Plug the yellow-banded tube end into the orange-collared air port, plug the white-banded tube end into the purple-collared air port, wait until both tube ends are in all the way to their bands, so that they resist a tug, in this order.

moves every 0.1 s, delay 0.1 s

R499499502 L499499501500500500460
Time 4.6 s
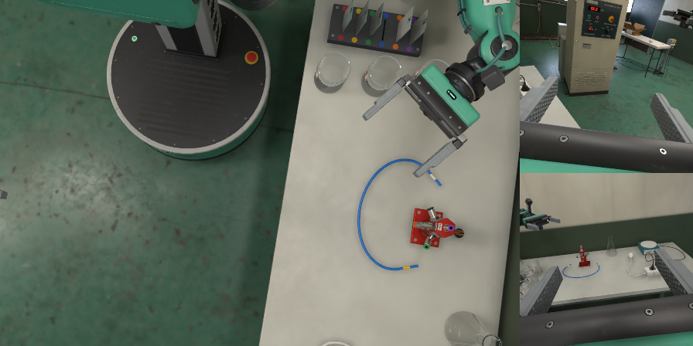C584 R406680246597507476476491403110e315745307 L551702283424507435435499576110e581699410

L496500495500500500460
L492502485500500500460
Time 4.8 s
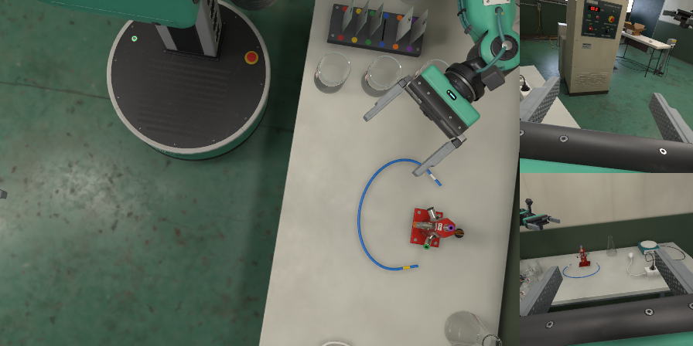C584 R406680246597507476476491403110e315745307 L551702282424507435435499576085e582699409

L488506473500499500460
R499500500 L487508462501497500460
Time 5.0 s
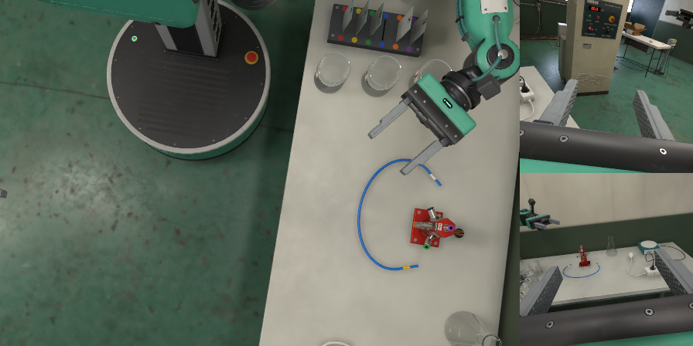C584 R406680246597507476476491403110e315745307 L549703276425507435434499575045e585699404

L490510454502492501500
L495512450503488502500
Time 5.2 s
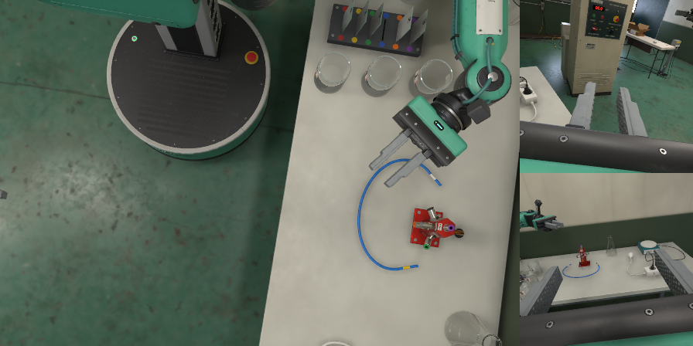C584 R406681246597507476476491403110e315745307 L547706266428508431431497572026e589699396

L501513452505484502500
L507513458505482502500
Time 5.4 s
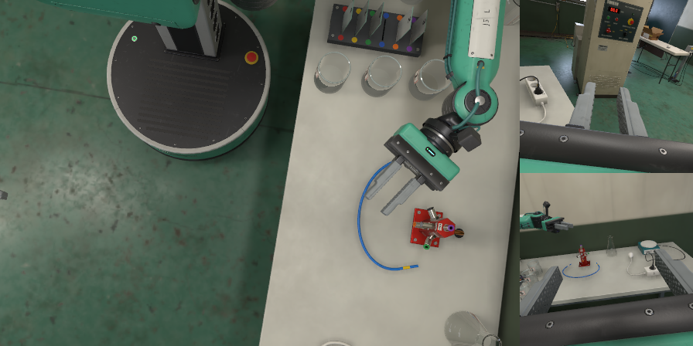C584 R406681246597507476476491403110e315745307 L547709254436509424423493564026e592698388

L511512463505481502500
L514511468505481502500
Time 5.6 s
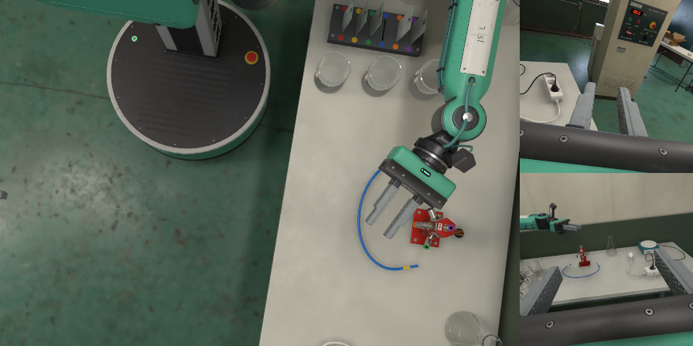C584 R406680246597507476476491403110e315745308 L549712246447511416415490552026e593697383

L515512470506481502500
L515512472506482502500
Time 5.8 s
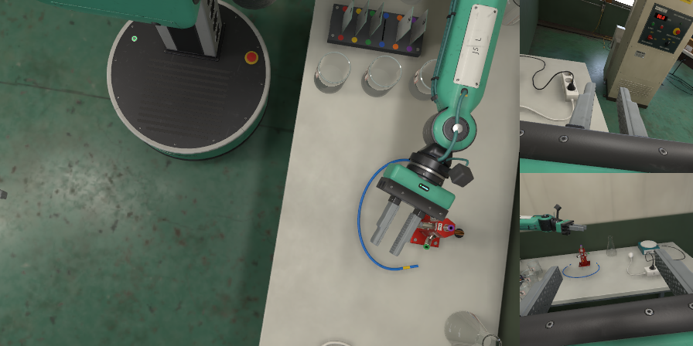C584 R406680246597507476476491403110e315745308 L553715239458514410409486540026e594695378

L515513474505482502500
L517514476505481503500
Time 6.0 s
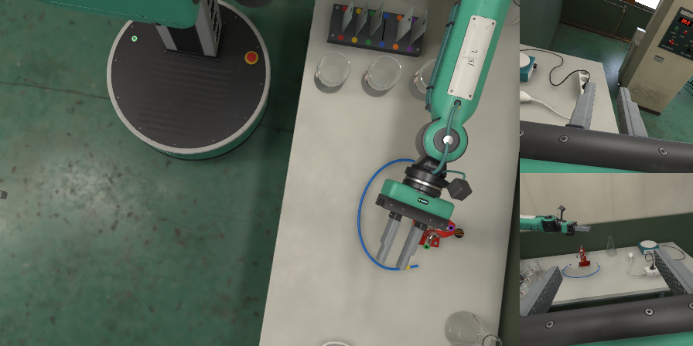C584 R406680246597507476476491403110e315745308 L556718232470518406405483527026e595692372

L517514478505481503500
L517515480506481502500
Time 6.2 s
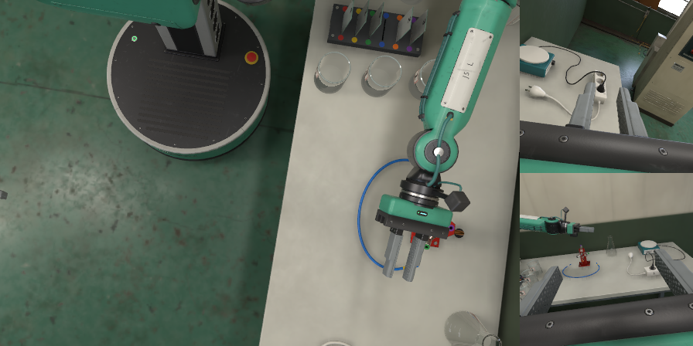C584 R406680246597507476476491403110e315745308 L560721227483521404403480513026e595691367

L517516482506481502500
L517516484505482502500
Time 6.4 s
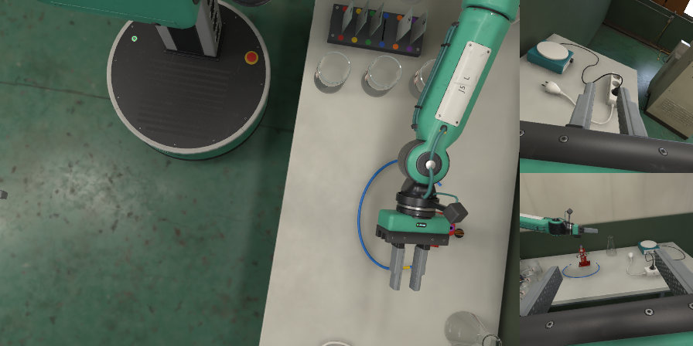C584 R406680246597507476476491403110e315745308 L564725223496525403402478498026e595689361

L516517486505482502500
L516518488506482502500
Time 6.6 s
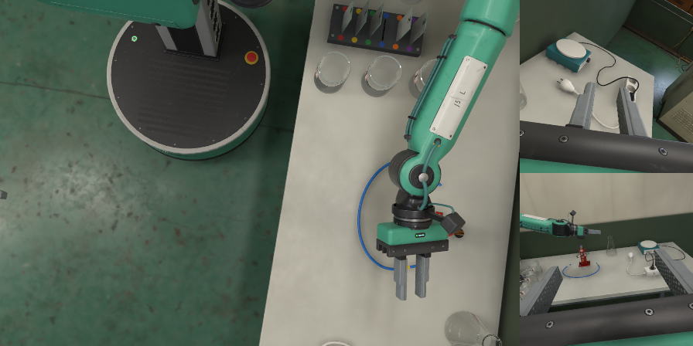C584 R406680246597507476476491403110e315745308 L568729219509529405404477484026e596691355

L515518490506482502500
L514517492505482502500
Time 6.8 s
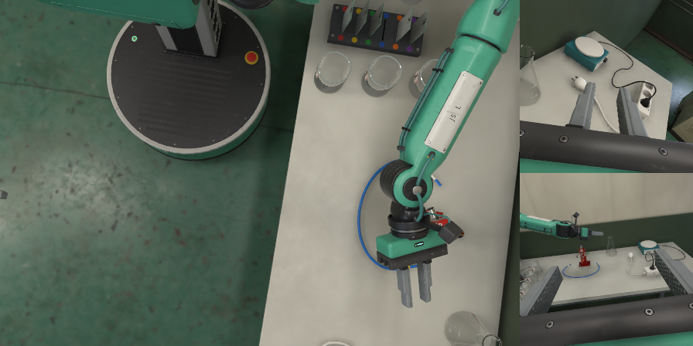C584 R406680246597507476476491403110e315745308 L571733216521533408408476470026e596695349

L514517494505482502500
L513518496506482503500
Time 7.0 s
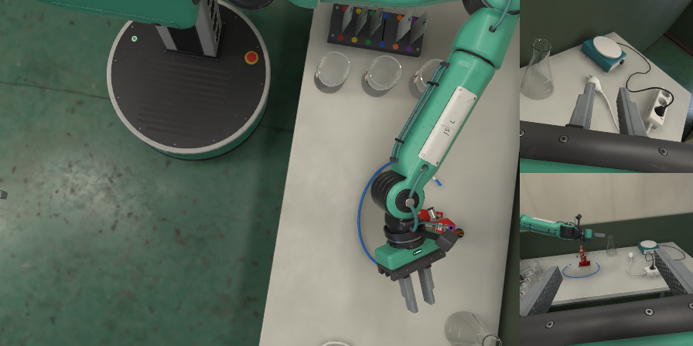C584 R406680246597507476476491403110e315745308 L575738215533537413413476457026e596698344

L512518498506482502500
L511518499505482502500
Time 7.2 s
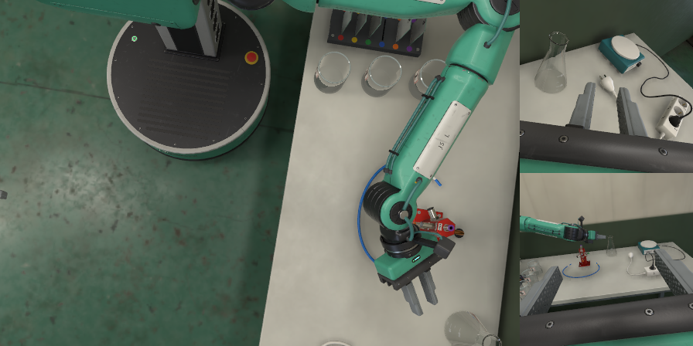C584 R406680246597507476476491403110e315745308 L578742214543542420420477445026e595703339

L510518501505482502500
L509518503505482502500
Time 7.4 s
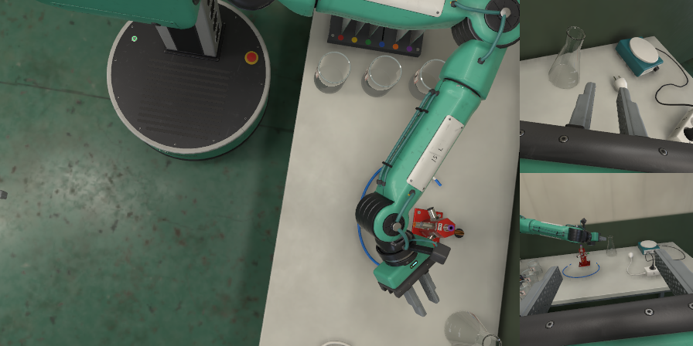C584 R406680246597507476476491403110e315745308 L580746214553546429429478433026e594707334

L508519505505482502500
L506519506506483502500
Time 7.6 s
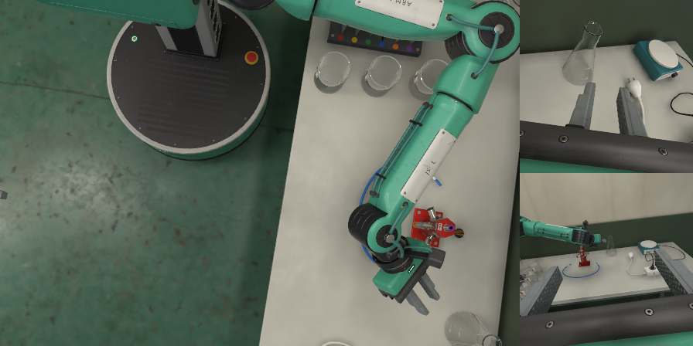C584 R406680246597507476476491403110e315745308 L582751214561550438439479423026e592711329

L505518507506483502500
L504518509505482502500
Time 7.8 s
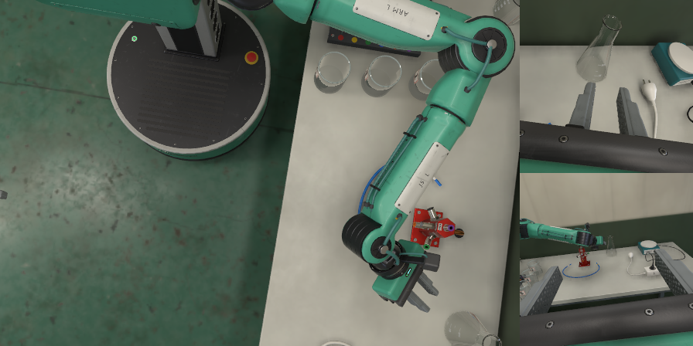C584 R406680246597507476476491403110e315745308 L584756216567553449450482415026e590714324

L502519511505482502500
L501519512506482502500e488514477
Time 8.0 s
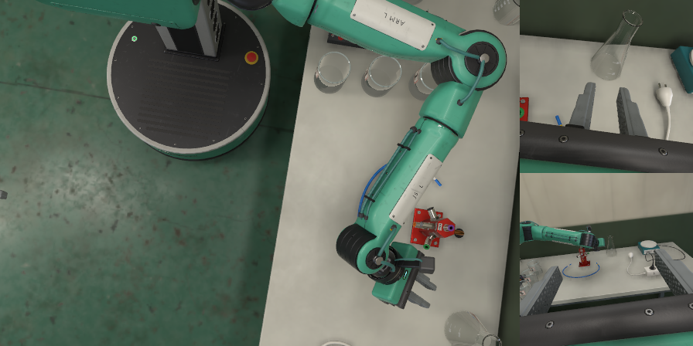C584 R406680246597507476476491403110e315745308 L585760218573556461463484409026e588718320

L500519513506482502500
L499519513505482502500
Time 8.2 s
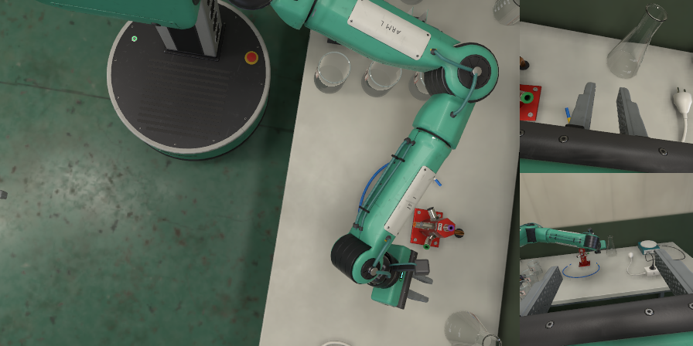C584 R406680246597507476476491403110e315745308 L585765220576559474476488404026e586720316

L497522513505482502500
L495524512505482502500
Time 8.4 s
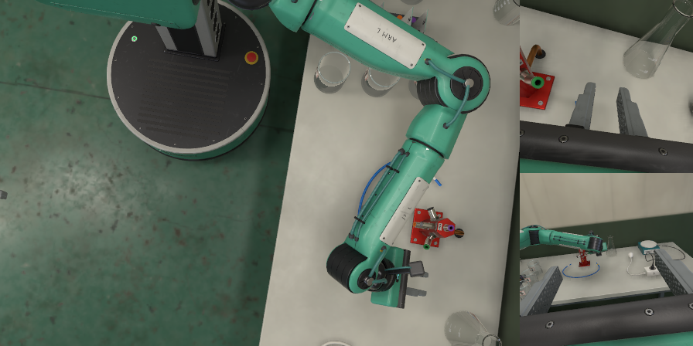C584 R406680246597507476476491403110e315745308 L585770223578561487490492401026e583724312

L493524511505484502500
L492522510505486502500
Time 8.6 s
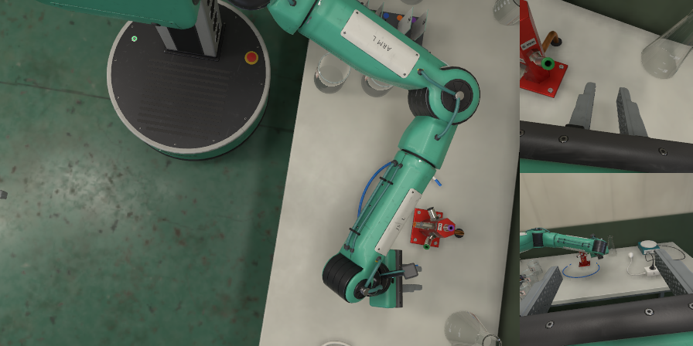C584 R406680246597507476476491403110e315745308 L583776225578563499502495400026e580728308

L493518508504489502500
L494512506502492501500
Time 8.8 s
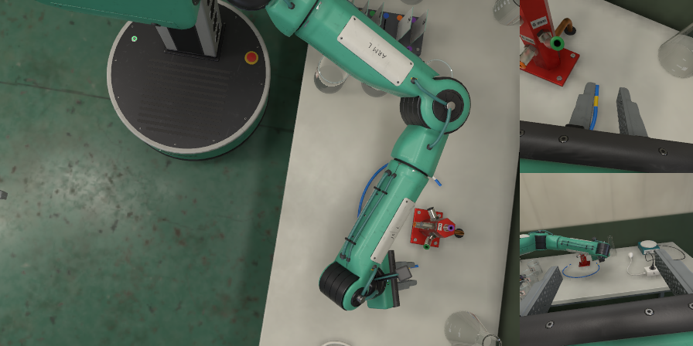C584 R406680246597507476476491403110e315745308 L582780227576564508511499401026e578730305

L497506504501495500500
L499501502
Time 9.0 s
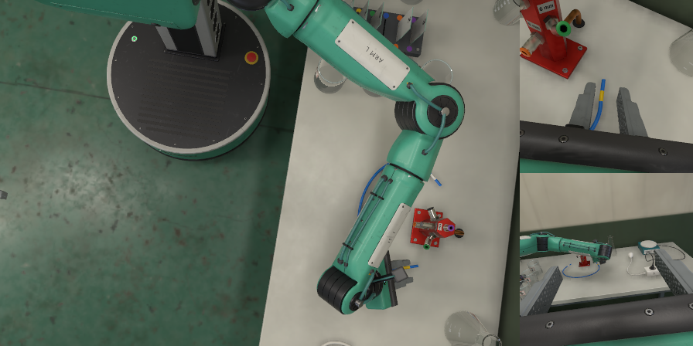C584 R406680246597507476476491403110e315745308 L581782227576564512516500401026e577732304

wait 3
L499498501
L499497501
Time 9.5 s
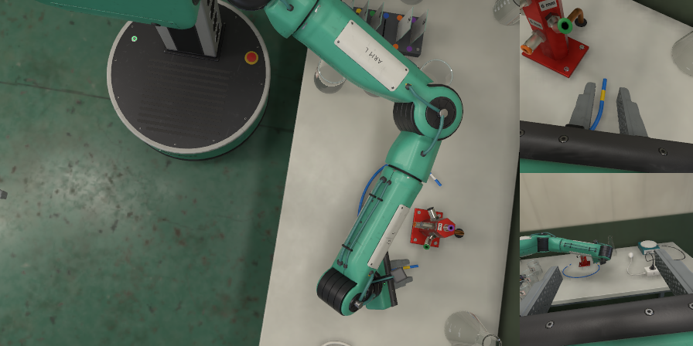C584 R406680246597507476476491403110e315745308 L581782227576564512516500401026e576732304

L499497502
hold
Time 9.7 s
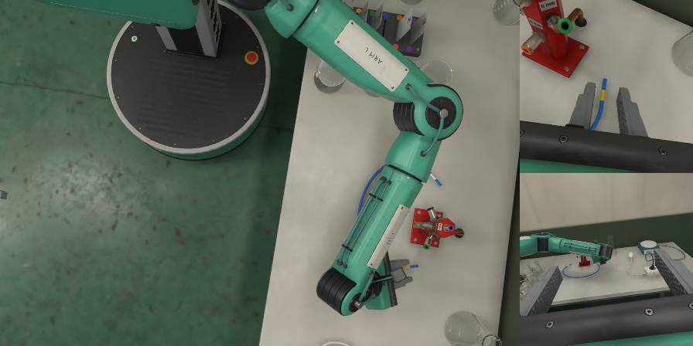C584 R406680246597507476476491403110e315745308 L581782227576564512516500401026e577732304

hold
L500500501
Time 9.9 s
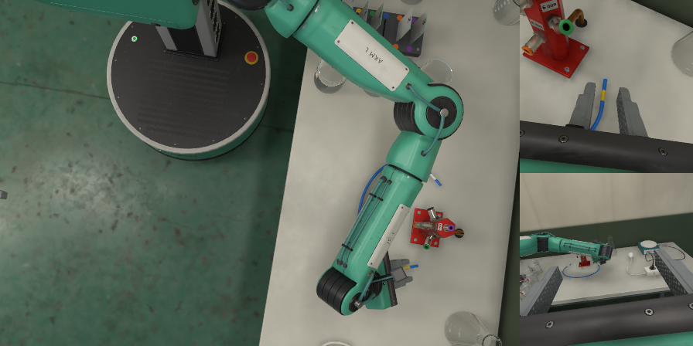C584 R406680246597507476476491403110e315745308 L581782227576564512516500401026e577732304

L503508501
L505516502
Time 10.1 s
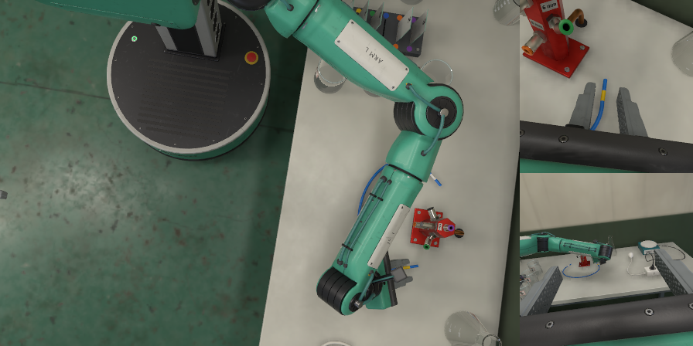C584 R406680246597507476476491403110e315745308 L582783227576564512516500401026e577732304

L505517502500501500500
L504514502
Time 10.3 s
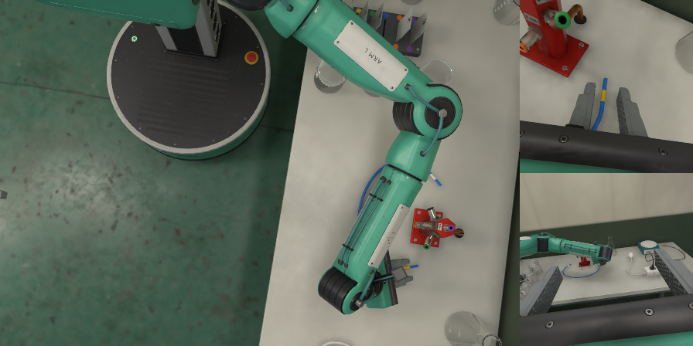C584 R406680246597507476476491403110e315745308 L583787228576564512516500401026e576733305

L501509502
L499506501
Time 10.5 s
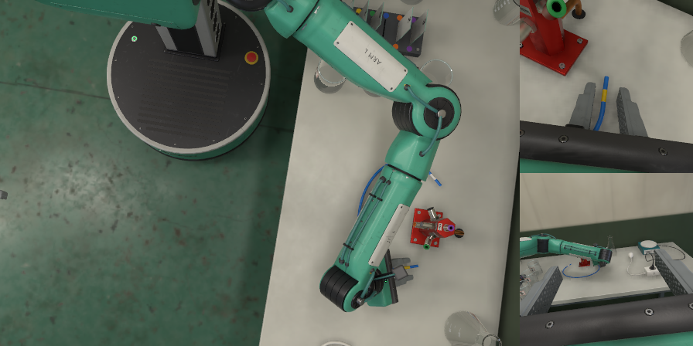C584 R406680246597507476476491403110e315745308 L584790228576564512515500401026e576734305

L499503501
hold
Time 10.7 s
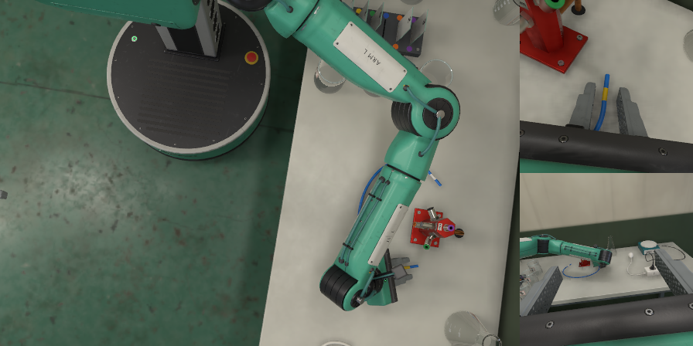C584 R406680246597507476476491403110e315745308 L584791228576564511515500401026e576734305

L499502501500500501500
hold
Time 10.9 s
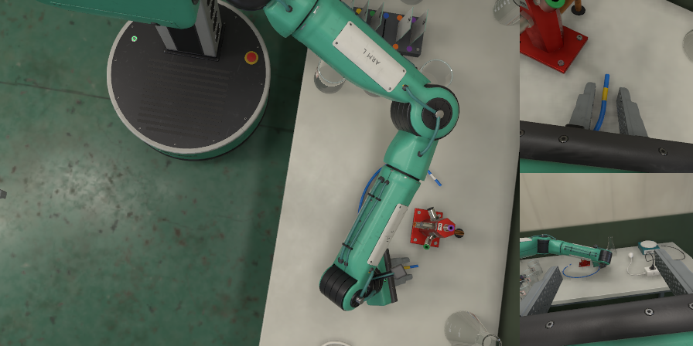C584 R406680246597507476476491403110e315745308 L584791228576564511515500401026e576734305

R500499501 L499502502500500501474
hold
hold
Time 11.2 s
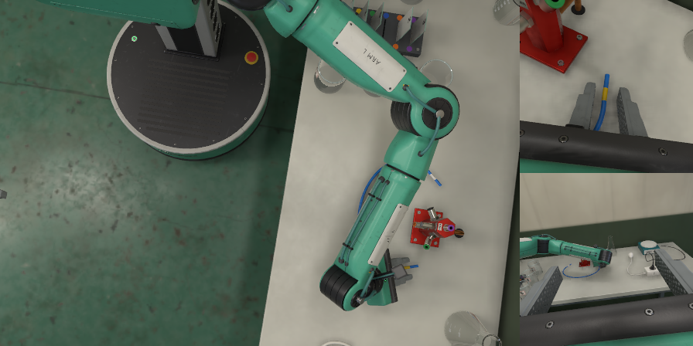C584 R406680246597507476476491403110e315745308 L584791228576564511515500401017e576734305

L500501501
hold
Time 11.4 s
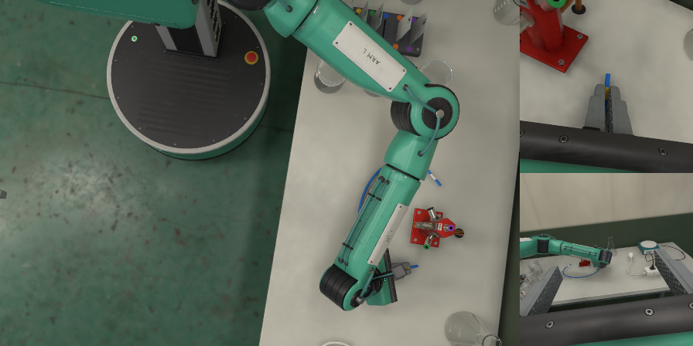C584 R406680246597507476476491403110e315745308 L584791228576564511515500401005e576734305

hold
L498493505501502500500
L495484510503504500500
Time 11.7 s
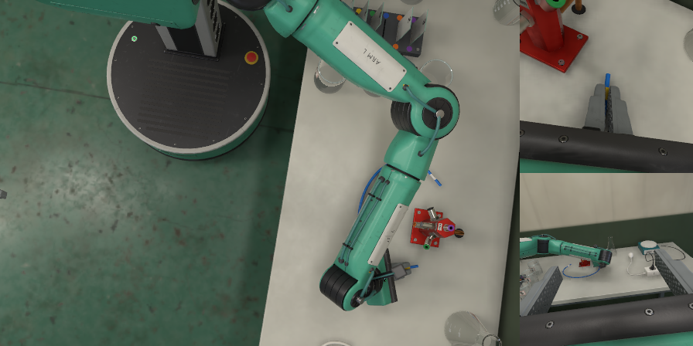C584 R406680246597507476476491403110e315745307 L584790228576564511515500401005e577734305

L488477519506506500500
L482475529508508500500
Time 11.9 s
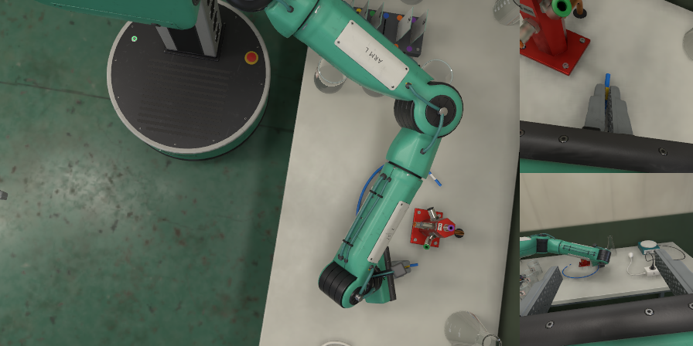C584 R406680246597507476476491403110e315745307 L582787230576564510511503401005e579731308

L478479538509510499500
L477484541509510499500e512484514
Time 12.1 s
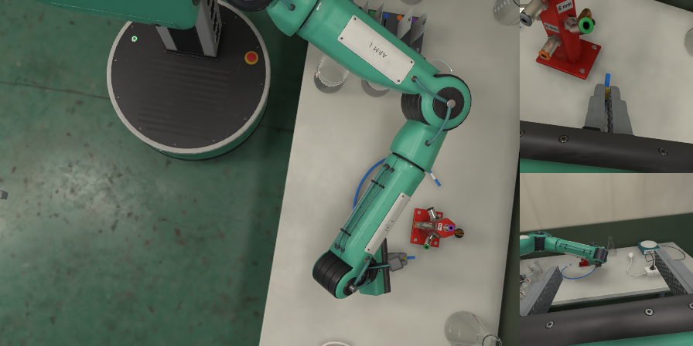C584 R406680246597507476476491403110e315745308 L578781237577563508503509400005e582728312

L481489538510510500500e511480511
L487492532510510500500e509480509
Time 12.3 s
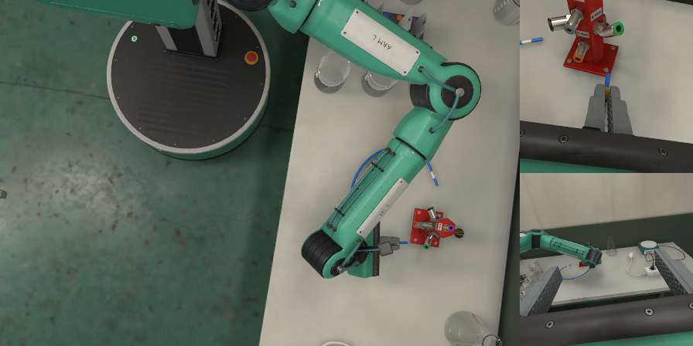C584 R406680246597507476476491403110e315745307 L572779246578562506495516401005e585723315

L495496521507508500500e505487506
L501498512505505500500
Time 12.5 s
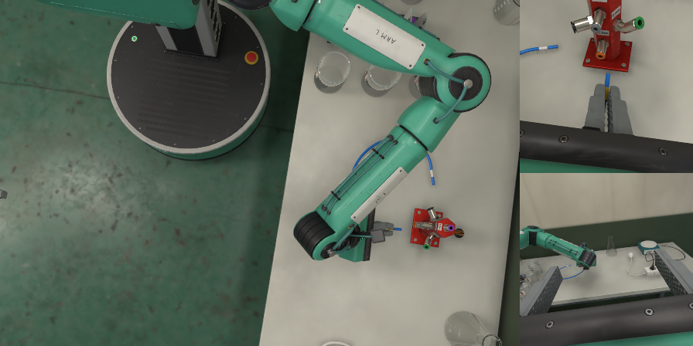C584 R406680246597507476476491403110e315745307 L570778252578562505488523403005e587720317

hold
hold
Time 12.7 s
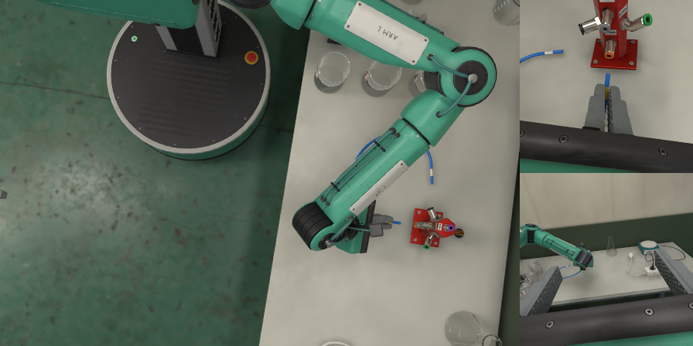C584 R406680246597507476476491403110e315745307 L571778254578562504485526405005e587719318

hold
L500498501
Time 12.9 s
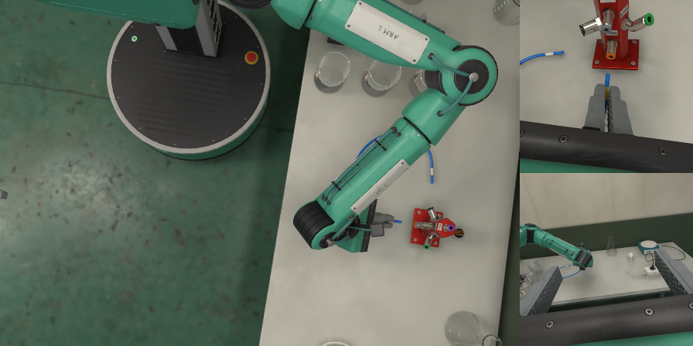C584 R406680246597507476476491403110e315745307 L571778254578562505485526405005e587719318

hold
hold
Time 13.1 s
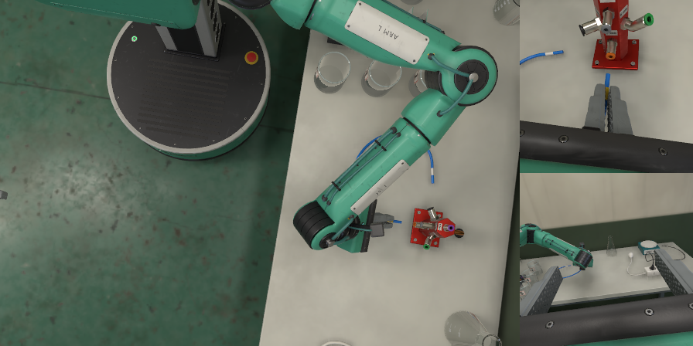C584 R406680246597507476476491403110e315745307 L571778254578562505485526405005e587719318

hold
hold
L506499500
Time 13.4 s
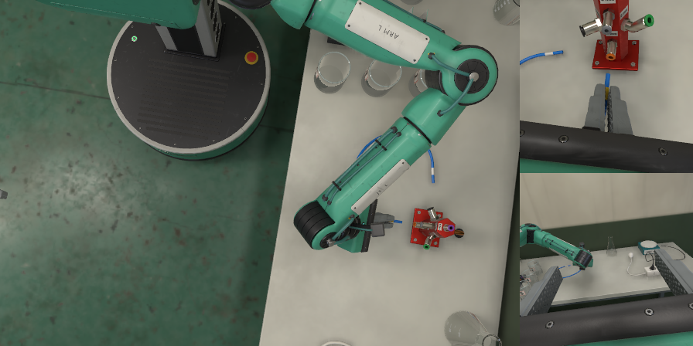C584 R406680246597507476476491403110e315745307 L571777254578562504485526405005e587719318

L513499498
L514499499
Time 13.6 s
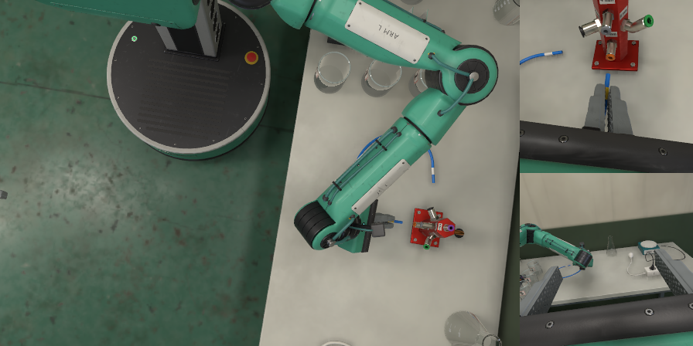C584 R406680246597507476476491403110e315745307 L573778253578562504485526405005e588718319

L510499500
L504499500
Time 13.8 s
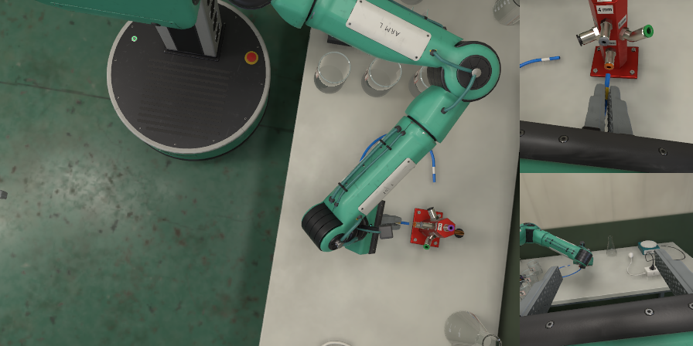C584 R406680246597507476476491403110e315745307 L576778253578562505485526405005e588718320

hold
hold
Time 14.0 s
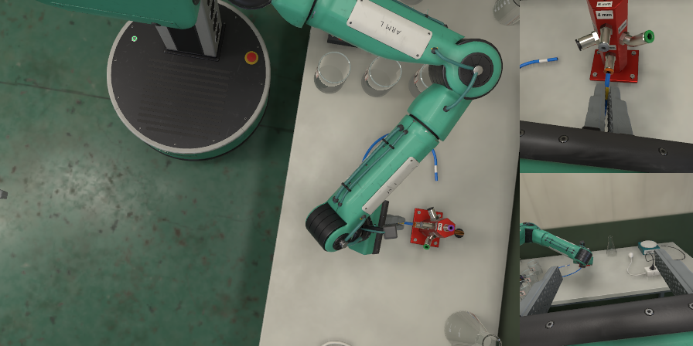C584 R406680246597507476476491403110e315745307 L577778253578562504485526405005e588718320

hold
hold
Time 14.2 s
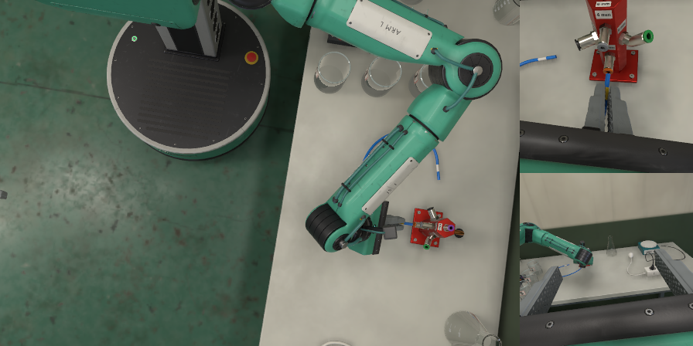C584 R406680246597507476476491403110e315745307 L577778253578562504485526405005e588718320

hold
hold
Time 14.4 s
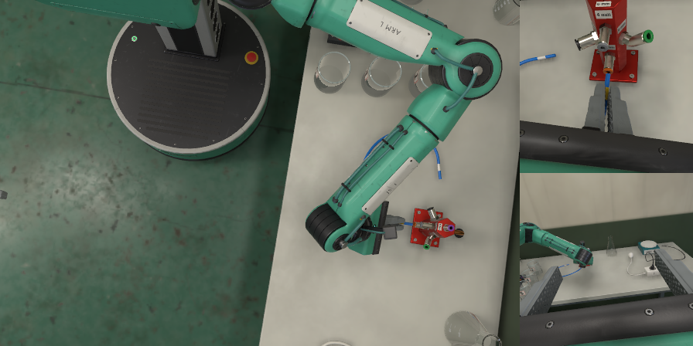C584 R406680246597507476476491403110e315745307 L577778253578562504485526405005e588718320

hold
hold
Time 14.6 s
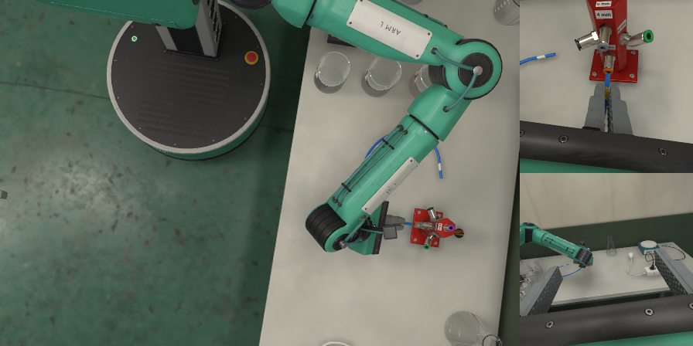C584 R406680246597507476476491403110e315745307 L577778253578562504485526405005e588718320

hold
hold
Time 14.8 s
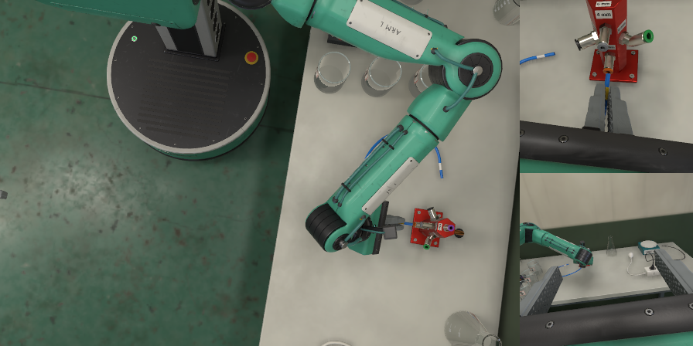C584 R406680246597507476476491403110e315745307 L577778253578562504485526405005e588718320

hold
hold
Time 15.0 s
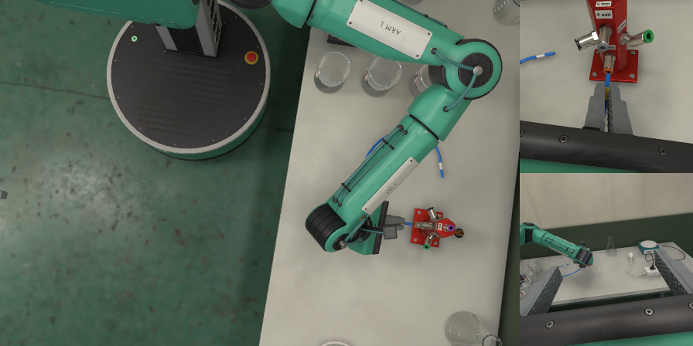C584 R406680246597507476476491403110e315745307 L577778253578562504485526405005e588718320

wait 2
L500498501
L501498501
